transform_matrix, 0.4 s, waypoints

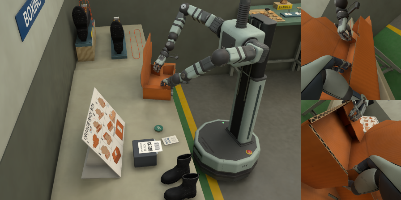R 485 -295 821, 33 -8 -94, 70 69 19, 0, tips 13 31 104, 18 41 105, 3 41 104, -10 41 102. L 518 -23 840, 3 -19 -98, -10 98 -19, 81, tips 13 11 103, 17 -86 105, 3 -90 105, -11 -90 102. Base. Camera 1150 1420 1890, -27 -77 -58, -94 34 -1
right matrix: -0.632 0.702 0.328 0.485 0.722 0.688 -0.080 -0.295 -0.281 0.186 -0.941 0.821; gripper: 0.000; thumb: 0.013 0.031 0.104; index: 0.018 0.041 0.105; middle: 0.003 0.041 0.104; ring: -0.010 0.041 0.102
left matrix: -0.995 -0.099 0.030 0.518 -0.103 0.976 -0.191 -0.023 -0.010 -0.193 -0.981 0.840; gripper: 0.081; thumb: 0.013 0.011 0.103; index: 0.017 -0.086 0.105; middle: 0.003 -0.090 0.105; ring: -0.011 -0.090 0.102
base: 0.000 0.000 0.000

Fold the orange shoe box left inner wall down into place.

right matrix: -0.635 0.700 0.327 0.485 0.720 0.689 -0.076 -0.294 -0.278 0.187 -0.942 0.819; thumb: 0.018 0.056 0.092; index: 0.015 0.020 0.094; middle: 0.004 0.037 0.101; ring: -0.010 0.040 0.101
left matrix: -0.997 0.075 0.007 0.528 0.074 0.992 -0.099 -0.015 -0.014 -0.098 -0.995 0.830; gripper: 0.080; thumb: 0.011 0.008 0.104; index: 0.018 -0.089 0.104; middle: 0.004 -0.090 0.106; ring: -0.010 -0.089 0.103
